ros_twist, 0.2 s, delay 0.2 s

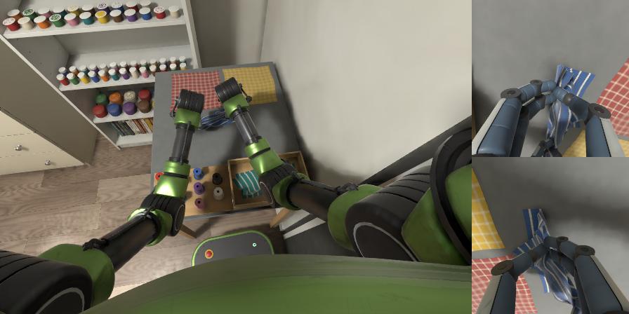R 657 -95 58, 0 -1 -100, -98 18 0, 0, tips 0 -12 142, 12 -1 144, -12 0 144. L 628 55 65, 0 0 -100, 99 14 0, 0, tips 0 12 141, 12 0 140, -12 4 144. Base. Camera 96 -12 808, 43 -8 -90, -18 -98 0

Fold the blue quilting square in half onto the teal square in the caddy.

right_twist: {linear: {x: -0.101, y: 0.004, z: -0.026}, angular: {x: 0.00, y: 0.00, z: 0.00}}
right_gripper: {position: 0.000}
right_thumb: {thumb_x: 0.000, thumb_y: 0.000, thumb_z: 0.000}
right_index: {index_x: 0.000, index_y: 0.000, index_z: 0.000}
right_middle: {middle_x: 0.000, middle_y: 0.000, middle_z: 0.000}
left_twist: {linear: {x: -0.101, y: 0.002, z: -0.041}, angular: {x: 0.00, y: 0.00, z: 0.00}}
left_gripper: {position: 0.000}
left_thumb: {thumb_x: 0.000, thumb_y: 0.000, thumb_z: 0.000}
left_index: {index_x: 0.000, index_y: 0.000, index_z: 0.000}
left_middle: {middle_x: 0.000, middle_y: 0.000, middle_z: 0.000}
cmd_vel: {linear: {x: 0.000, y: 0.000}, angular: {z: 0.00}}
